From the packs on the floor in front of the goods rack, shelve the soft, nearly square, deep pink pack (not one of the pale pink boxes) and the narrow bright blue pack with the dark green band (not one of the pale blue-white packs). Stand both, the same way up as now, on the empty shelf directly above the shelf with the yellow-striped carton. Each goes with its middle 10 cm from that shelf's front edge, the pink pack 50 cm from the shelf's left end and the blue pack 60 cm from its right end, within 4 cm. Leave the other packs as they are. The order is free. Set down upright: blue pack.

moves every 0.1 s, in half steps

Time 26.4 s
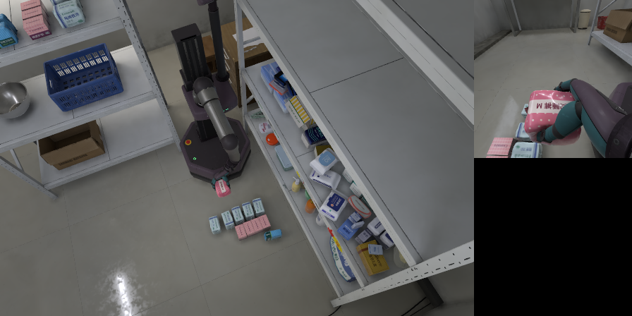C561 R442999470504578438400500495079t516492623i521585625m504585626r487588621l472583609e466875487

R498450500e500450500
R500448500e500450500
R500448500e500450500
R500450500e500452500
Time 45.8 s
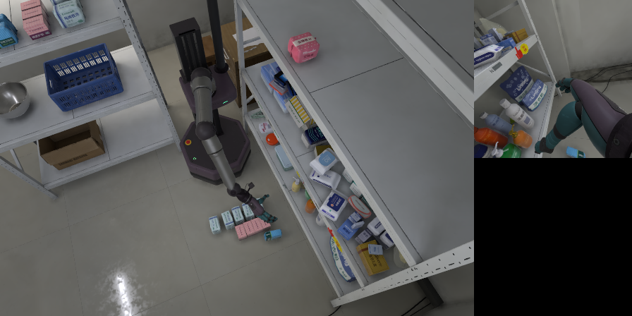C561 R522920406579558520525500403096t515477617i521616618m504617619r488617615l472613596e440830475

R498524502e508526501
R500536502e504538502
R500544502e502550500
R500554502e500560500
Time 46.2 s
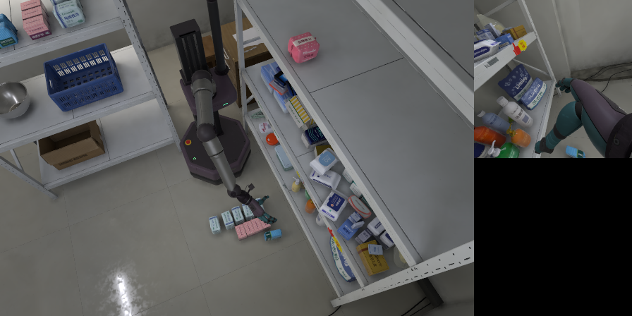C561 R521925406579558520525500403096t515477617i521616618m504617619r488617615l472613596e441835475

R498564502e502568500
R500568502e504572500
R498566502e504568500
R500556502e502560500
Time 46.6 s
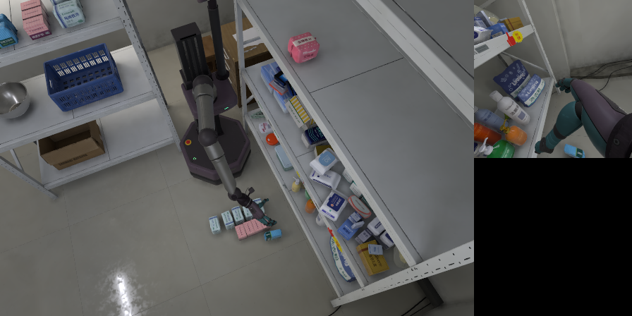C561 R521937406579558520525500403096t515477617i521616618m504617619r488617615l472613596e441847475

R500550502e502556500
R500550500e500554500
R500548500e502554500
R498548500e502552500
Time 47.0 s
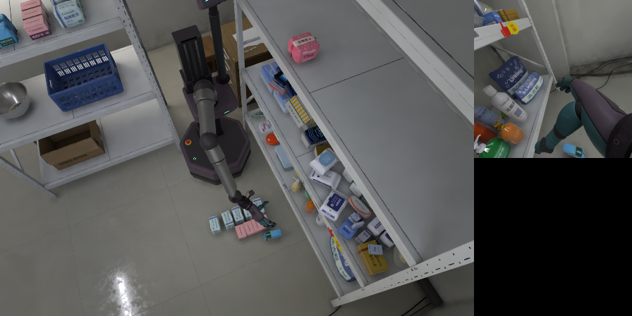C561 R522946406579558520525500403096t515477617i521616618m504617619r488617615l472613596e441856475

R498544502e500548500
R498542502e500546500
R500542502e502546500
R500540502e502544500
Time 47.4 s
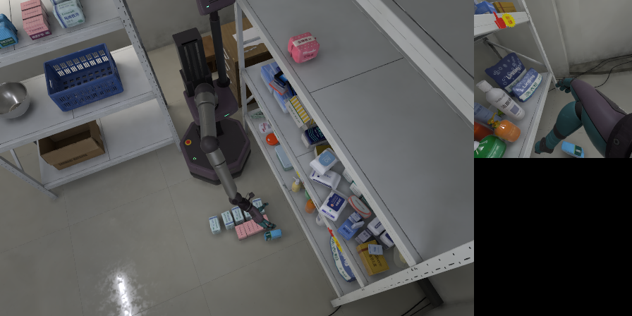C561 R521954406579558520525500403096t515477617i521616618m504617619r488617615l472613596e441864475

R500538502e502542500
R500532500e502536500
R498536500e500542500
R498544502e502546500
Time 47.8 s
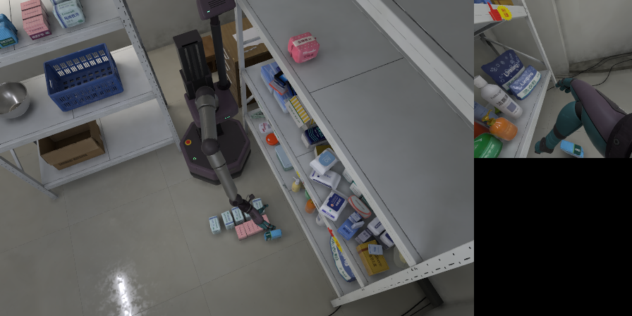C561 R521961406579558520525500403096t515477617i521616618m504617619r488617615l472613596e441871475

R500544502e502548500
R500544502e502548500
R500544500e502550500
R498550502e502556500
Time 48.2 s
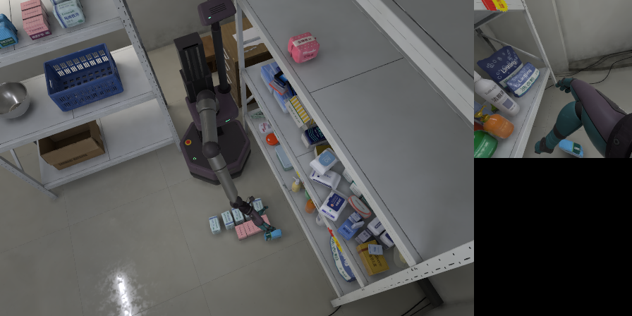C561 R521969406579558520525500403096t515477617i521616618m504617619r488617615l472613596e441879475

R498554500e502558500
R500552502e500556500
R500544502e500550500
R500532502e500536500
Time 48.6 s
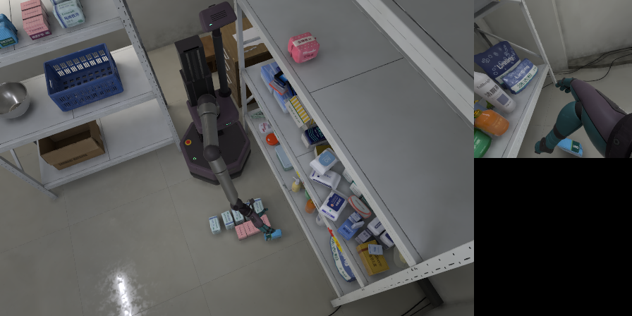C561 R521978406579558520525500403096t515477617i521616618m504617619r488617615l472613596e441888475

R500520500e500526500
hold
hold
R498500502
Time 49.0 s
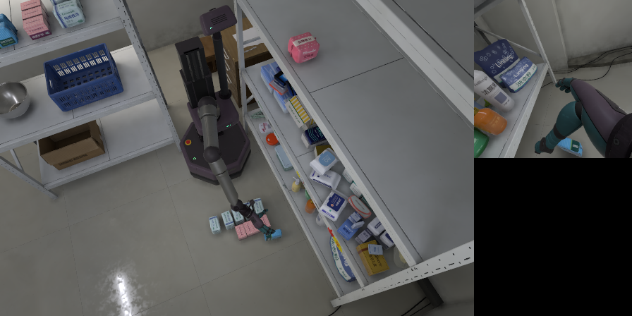C561 R522980406579557520525500403096t515477617i521616618m504617619r488617615l472613596e441890475

hold
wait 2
R500500500
R500506500e504510500
R500514500e502518502
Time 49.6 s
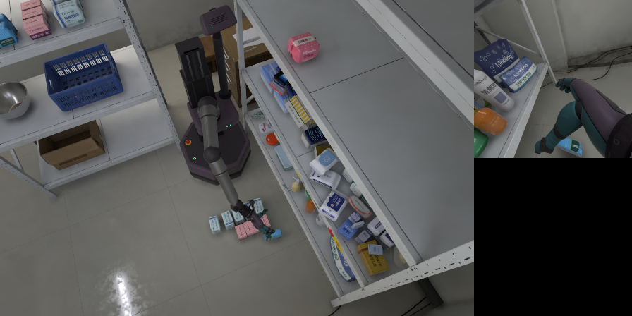C561 R521981406579558520525500403096t515477617i521616618m504617619r488617615l472613596e441891475

R500526502
R500538502e502540502
R500548502e502550500
R500552502e502556500
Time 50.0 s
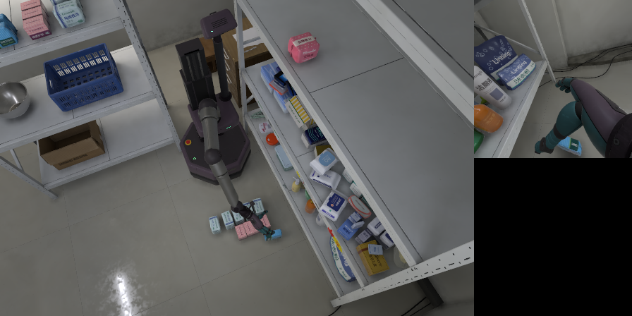C561 R521988406579558520525500403096t515477617i521616618m504617619r488617615l472613596e441897475

R500548502e500554502
R498546500e502552500
R498552500e502556500
R498556500e502560500
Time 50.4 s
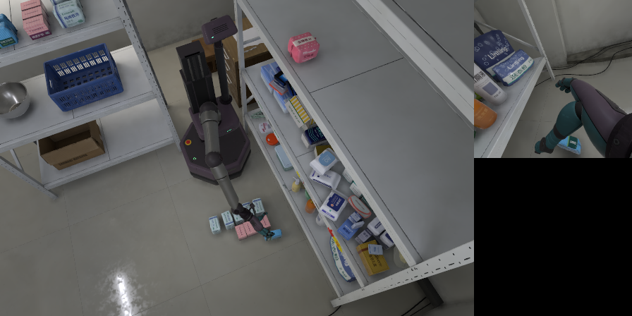C561 R521997406579558520525500403096t515477617i521616618m504617619r488617615l472613596e441906475

R500556502e502560500
R500558502e502562500
R500556502e502560500
R500556500e502560500
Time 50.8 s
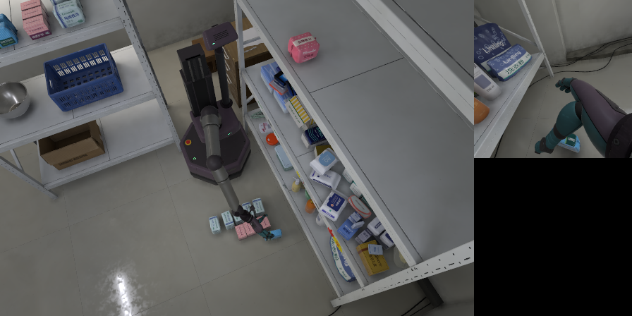C561 R521999406579558520525500403096t515477617i521616618m504617619r488617615l472613596e441916475

R500552500e502556500
R500548500e500552500
R500546500e500550500
R500548500e500552500
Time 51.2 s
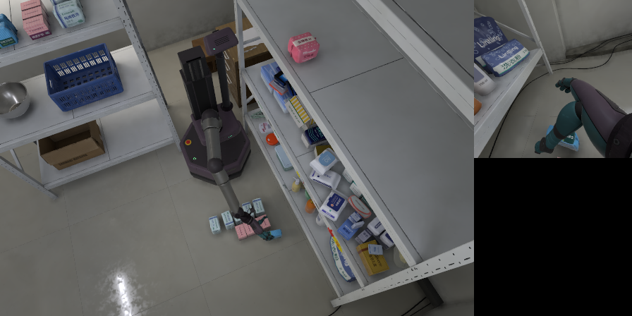C561 R521999406579558520525500403096t515477617i521616618m504617619r488617615l472613596e441925475

R498550500e502554500
R500546502e502548500
R500542502e500544500
R500542502e500546500
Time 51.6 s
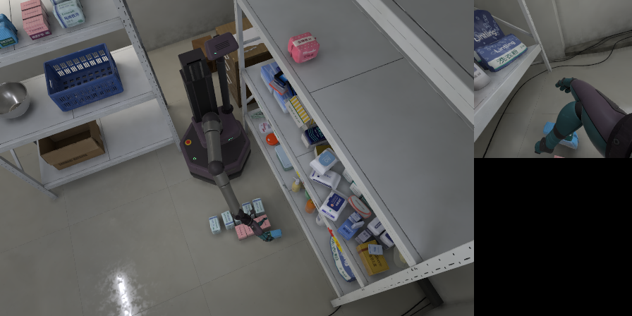C561 R521999406579558520525500403096t515477617i521616618m504617619r488617615l472613596e441933475

R500538500e500542500
R498540500e500542500
R500540500e502544500
R500542500e502546500
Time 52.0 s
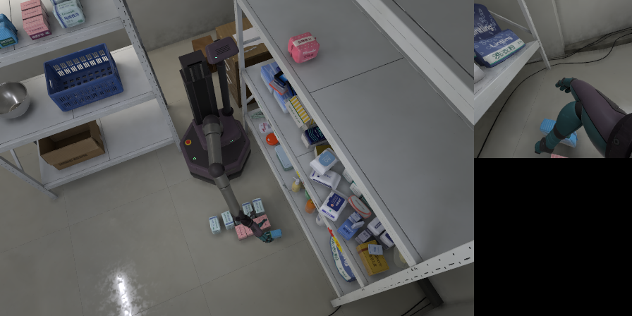C561 R521999406579558520525500403096t515477617i521616618m504617619r488617615l472613596e441941475

R500542500e500546500
R500544500e500548500
R500542502e500544500
R500534502e500538500
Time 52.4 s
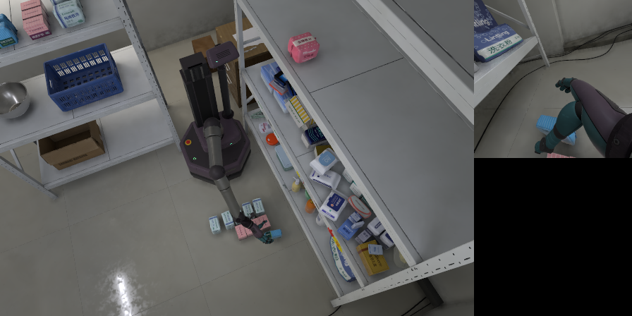C561 R521999406579558520525500403096t515477617i521616618m504617619r488617615l472613596e441948475

R500524500e500526502
hold
hold
hold
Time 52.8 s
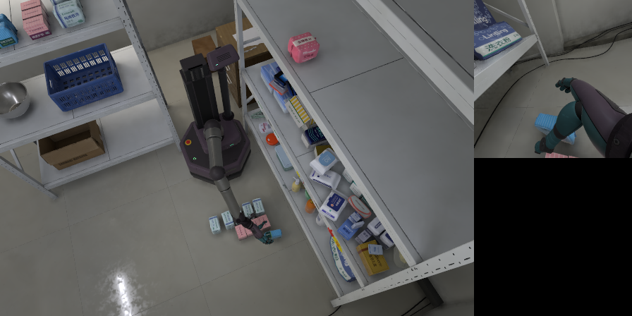C561 R521999406579558520525500403096t515477617i521616618m504617619r488617615l472613596e441952475

hold
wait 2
R508526505500498500500t500503502i500495503m500495503r500495503l500493505
R518552507t500512506i500488507m500487506r500488506l500485510
R527578512500496502500r500488506
